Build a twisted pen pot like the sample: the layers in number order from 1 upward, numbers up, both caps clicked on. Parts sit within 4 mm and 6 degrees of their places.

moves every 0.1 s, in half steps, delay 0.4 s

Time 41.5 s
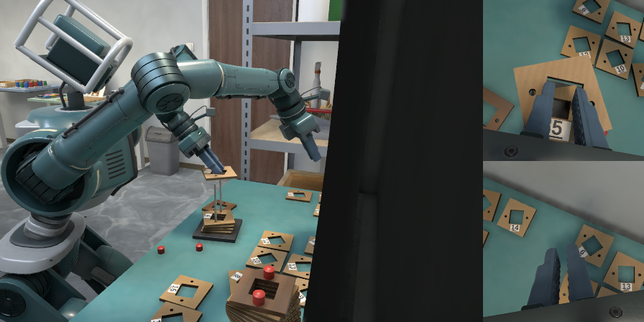C518 R552568457549587511523500403010e469515401 L490581470564576490484500401020e454510547

R505546491500538500500e519528524 L500530500
R505544491500538500500 L499548502e515512481
R504544493502538501500 L499570502
R504546493500538500500e518536525 L500588500
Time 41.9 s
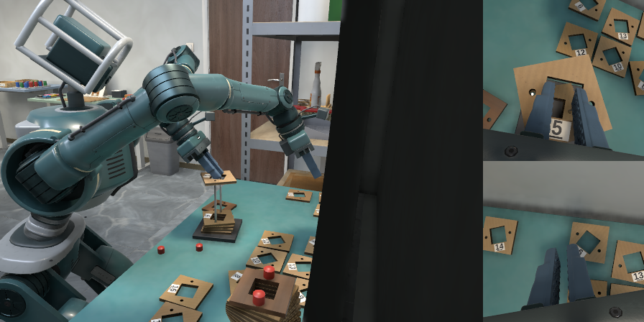C518 R553579455550586497495500400010e472520404 L490583468564576490484500401020e455511543

R505548494500536500500 L500598500
R506548492500536500500 L498592499e539552464
R504546493500538500500e517546529 L497558501
R501548494500538500500e517552527 L500522500
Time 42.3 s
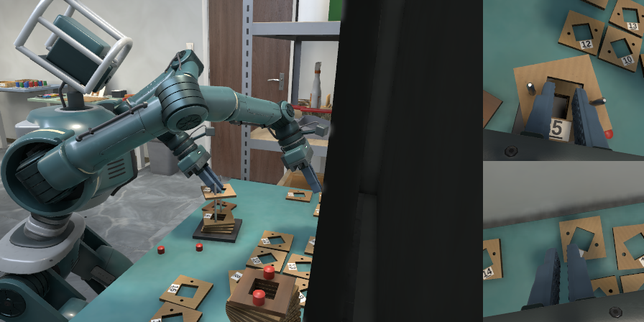C518 R554591454546587482463500407010e477527411 L490598469564576490484500401020e462516537

R502552492500536500500e514548534 L500504500
R504556493500536500500
R505554494501528498500
R505548496501518498500
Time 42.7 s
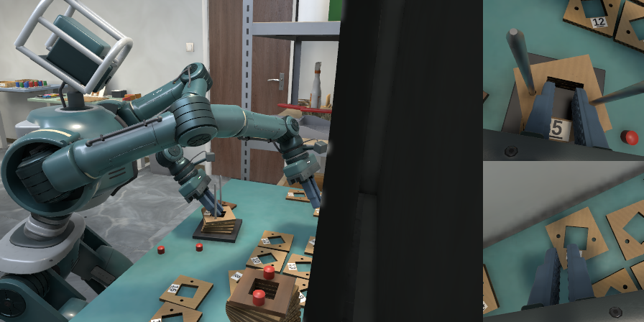C518 R555601452539587469439500421010e481537418 L490611469564576490484500401020e467524532

R504528497
hold
R500500500
L500500500502498501490
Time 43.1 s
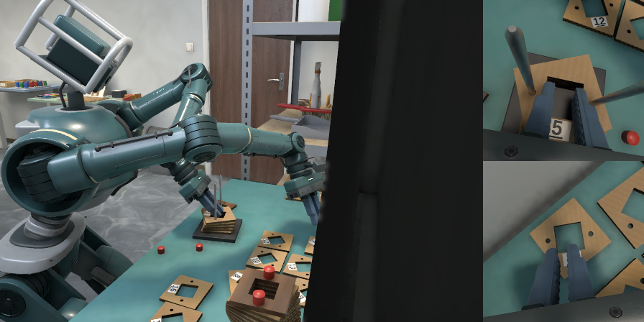C518 R556613450532587462423500436010e482547424 L490611469564576490484500401020e467524532

hold
L500500500500500500500
L500500500
hold
hold
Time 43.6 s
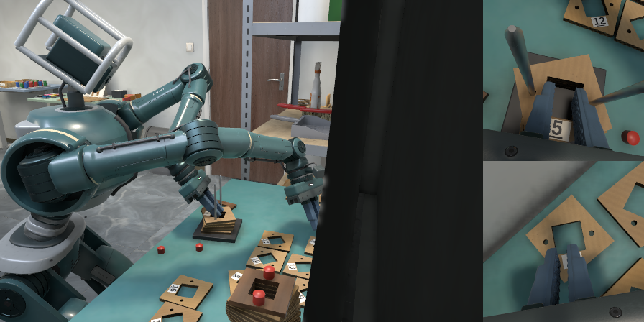C518 R556614450532587462423501436010e482548425 L490612469564576490484501401017e467524532

L500466500
L500430500
L502404501e457444534
R501502498 L504396502500500500540e451442538
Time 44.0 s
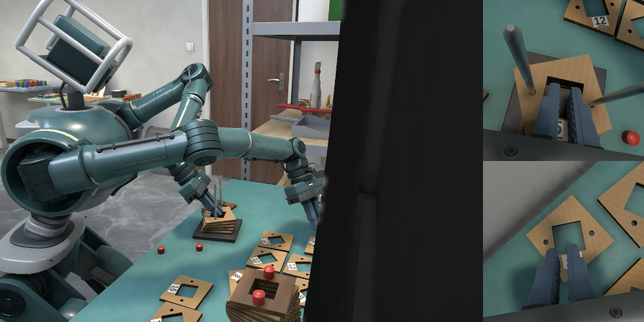C518 R556614450532587462423501436010e482548425 L490612468564576490484501401010e467524532

R504512493500502500500 L507394504500500500540e452452540
R507522486 L516400508500500500540e456468545
R510530480499502502500 L544428528500500500540e472492553
R512536477 L574458548499500497540e486512562
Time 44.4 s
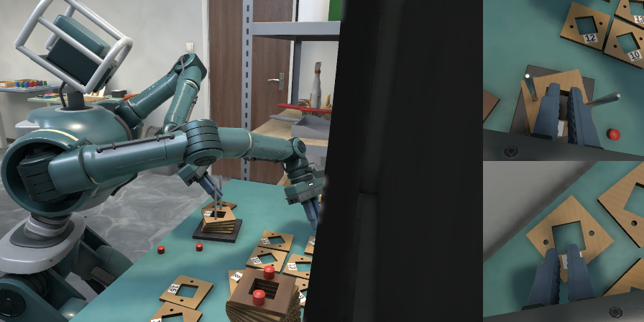C518 R556614450532587462423501436010e482548425 L490593469564576490484500401014e459513539

R512538481500502500500e505534491 L588484560499502497540e496526559
R510534485e505536491 L592496561500502496540e501532555
R506520492e503522495 L592502561500500496537e503534547
R504508497500500500513 L590506561498500495500e504534540
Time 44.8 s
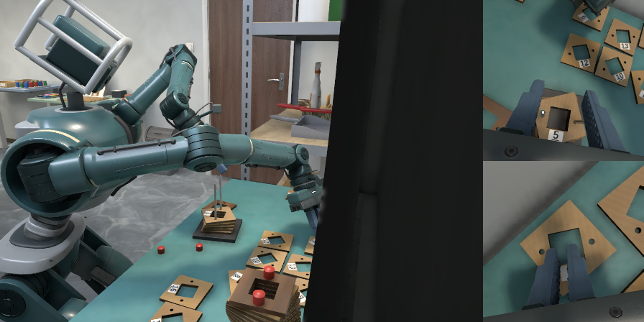C518 R558619447531587461422500437010e483551424 L496577473564576490484500401046e453510547

L590512561498502495500e505534534
R500498500500500500513 L588520560500502496500
R500490500 L585528558500500496500
R497478501500498500500 L585538558498500495500
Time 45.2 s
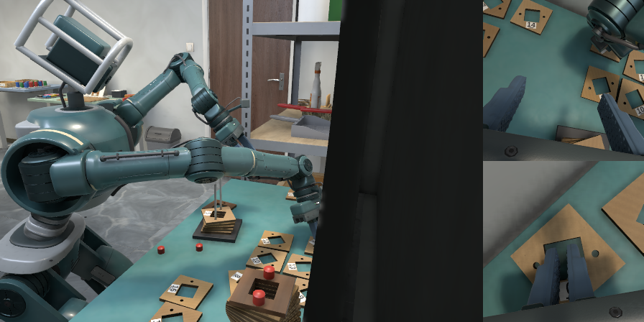C518 R560625444531587461422500438013e484558423 L519576488566574489483500401086e453518561

R486458506500494500500 L582546554499502493500
R471440512500490500500 L577554551e521540504
R450428522500486500500 L573558550500500496500e522540498
R435428529500480500500 L573562547498500495500e522544496
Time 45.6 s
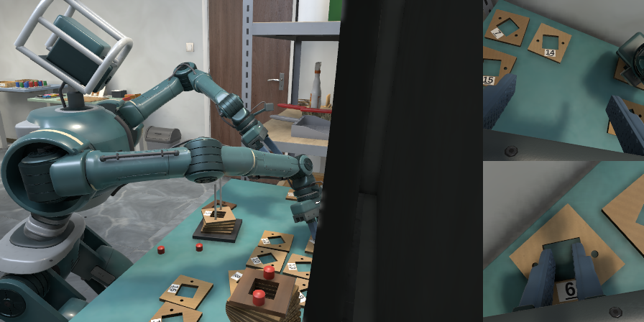C518 R560623444531587461422500438020e484557423 L535581499568573488482500402096e455524565

R427430532500476500500 L573564547498502495500
R424430533499476502500 L574564548498502495500
R422432534499476502500 L574564548
R423432534499474502500 L569562545499500497500
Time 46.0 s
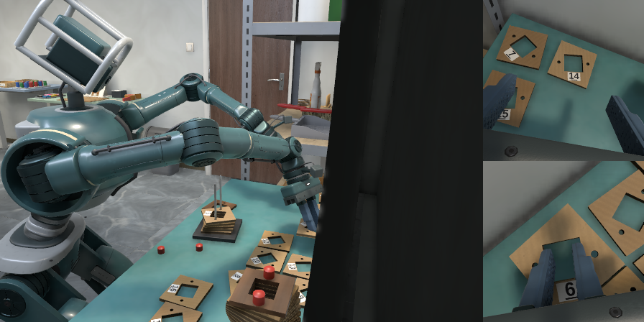C518 R550608449536587465429500429020e482541414 L554595512570570487481500402096e461536566

R424434533499472502500 L556550536500500496500
R423432534499472502500 L542536524
R421436535500474500500 L523518512
R420442537500474500500
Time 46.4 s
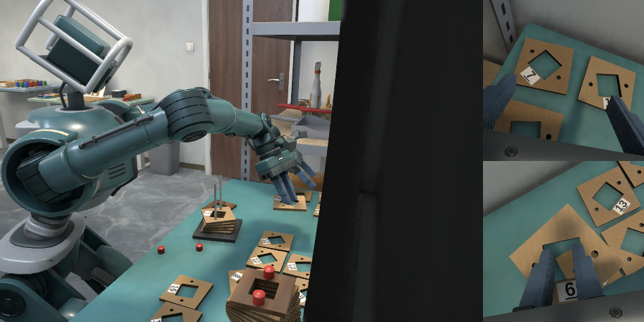C518 R535595455541586471442500419020e478530408 L568607522572568486480500402096e465546564

R413456541499474502500
R408474542499476502500
R404498542499478502500e482474513
R407518540500480500503e486480522
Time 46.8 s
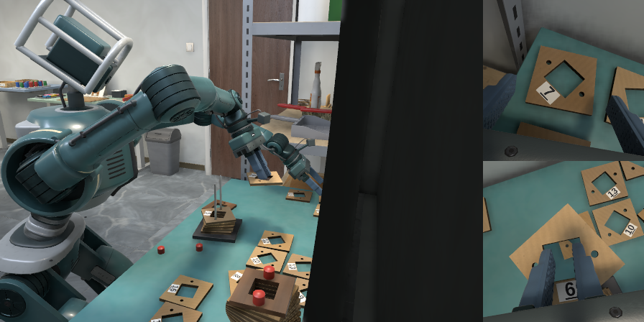C518 R516579464547586481462500407020e471518403 L576614527573567486480500402096e469555560

R428526530500486500500
R450526522501492503500
R476516512
hold
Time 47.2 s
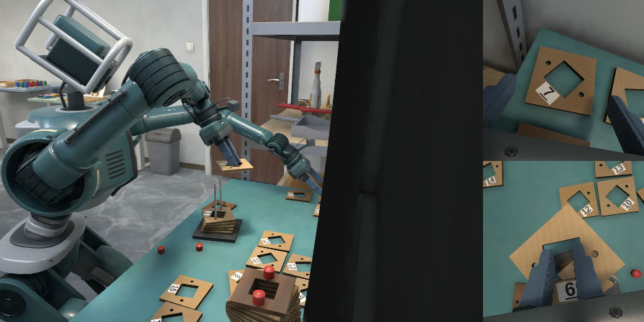C518 R496577473550586489479500402020e467512406 L576614526573567486480500402096e469555560

R500500500500500500500
hold
hold
hold
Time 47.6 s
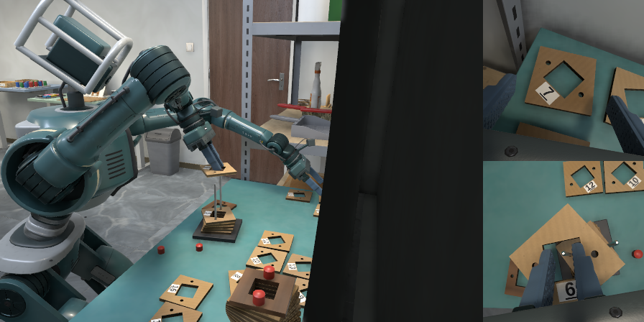C518 R489581476549587491482500402020e467512409 L576614526573567486480500402096e469555560

R502502488500500500507
R503506472
R503508463
R503508468498500499500
R501508480
R501510494
